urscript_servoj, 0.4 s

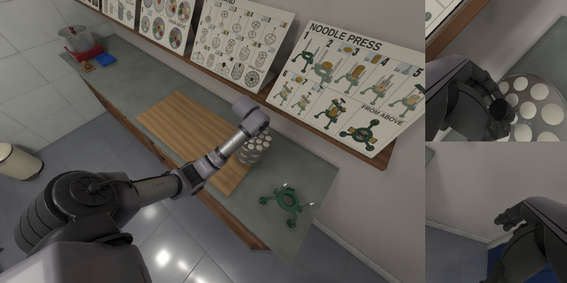R joints 21 3 116 -7 -100 0, 522 -318 283, 0 -12 -99, 99 -11 1, 96, tips 15 -12 123, 26 105 124, 5 106 125, -16 106 122, -40 102 103. L joints 31 8 92 7 -86 1, 621 321 245, -1 0 -100, -100 -1 1, 29, tips 15 -25 124, 22 -69 125, 5 -69 125, -12 -42 57, -28 -39 51. Torso joints 550. Base. Head 56 57. Camera 199 58 850, 30 46 -84, 83 -55 0
servoj([0.3699, 0.0495, 2.0257, -0.1225, -1.7461, 0.0086]) # right
rq_move(0) # right
set_thumb([0.015, -0.012, 0.123]) # right
set_index([0.026, 0.105, 0.124]) # right
set_middle([0.005, 0.106, 0.125]) # right
set_ring([-0.016, 0.106, 0.122]) # right
set_little([-0.040, 0.102, 0.103]) # right
servoj([0.5459, 0.1319, 1.6020, 0.1207, -1.5080, 0.0124]) # left
rq_move(179) # left
set_thumb([0.015, -0.025, 0.124]) # left
set_index([0.022, -0.069, 0.125]) # left
set_middle([0.005, -0.069, 0.125]) # left
set_ring([-0.012, -0.042, 0.057]) # left
set_little([-0.028, -0.039, 0.051]) # left
set_torso([0.550])
set_base([0.000, 0.000, 0.0000])
set_head([0.9843, 0.9921])

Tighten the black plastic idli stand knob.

servoj([0.3708, 0.0492, 2.0250, -0.1240, -1.7458, 0.0076]) # right
servoj([0.7186, 0.3128, 1.3416, 0.8070, -1.6786, -0.8470]) # left
rq_move(220) # left
set_thumb([0.015, -0.037, 0.121]) # left
set_index([0.022, -0.064, 0.124]) # left
set_middle([0.005, -0.065, 0.123]) # left
set_ring([-0.012, -0.043, 0.056]) # left
set_little([-0.027, -0.039, 0.051]) # left
set_base([0.000, 0.000, -0.0001])
